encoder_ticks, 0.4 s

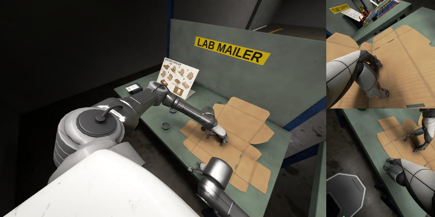R joints 28 20 -74 130 24 -109 71, 313 7 911, -43 -16 -89, 83 31 -46, 39, tips 30 105 101, 29 155 105, 5 166 110, -19 156 105. L joints 59 38 -85 89 77 -31 -15, 623 49 868, 1 0 -100, -26 97 0, 74, tips 11 -6 134, 25 -96 135, 7 -96 135, -12 -97 131. Torso joints 866. Base. Camera 107 56 1566, 51 48 -71, 69 -73 0
2363,2277,1206,3524,2323,804,2861,39,30,105,101,29,155,105,5,166,110,-19,156,105,2722,2480,1082,3060,2929,1696,1880,74,11,-6,134,25,-96,135,7,-96,135,-12,-97,131,866,0,0,2048

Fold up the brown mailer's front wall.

2365,2280,1210,3522,2326,810,2856,39,31,105,101,29,155,105,5,166,110,-19,156,105,2713,2471,1079,3036,2953,1704,1844,76,11,-6,134,25,-97,135,6,-100,137,-12,-97,131,865,0,0,2048
